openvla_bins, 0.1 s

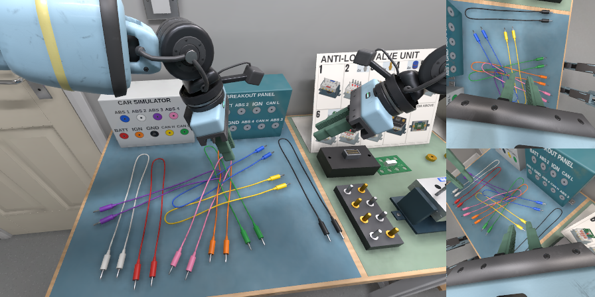R 214 -39 462, -56 37 74, 41 -65 64, 23. L 11 1 433, 31 67 68, -4 72 -69, 23. Base. Head 0 46. Camera 516, 0 -70 -72

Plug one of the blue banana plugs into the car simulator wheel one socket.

126 122 134 129 144 145 52 137 121 148 130 124 108 53 128 128 128 128 128
